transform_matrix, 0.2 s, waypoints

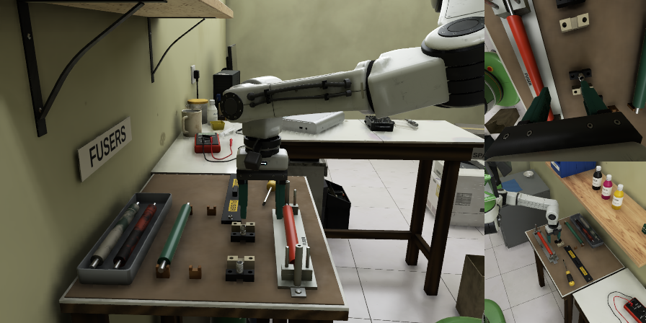R 711 142 60, 0 0 -100, 100 3 0, 59. Base. Camera 698 876 398, 7 -95 -31, -100 -7 0
matrix: -0.030 1.000 -0.005 0.711 1.000 0.030 -0.002 0.142 -0.002 -0.005 -1.000 0.060; gripper: 0.059
base: 0.000 0.000 0.000

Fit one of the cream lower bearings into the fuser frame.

matrix: -0.039 0.999 -0.002 0.743 0.999 0.039 0.001 0.119 0.001 -0.002 -1.000 0.055
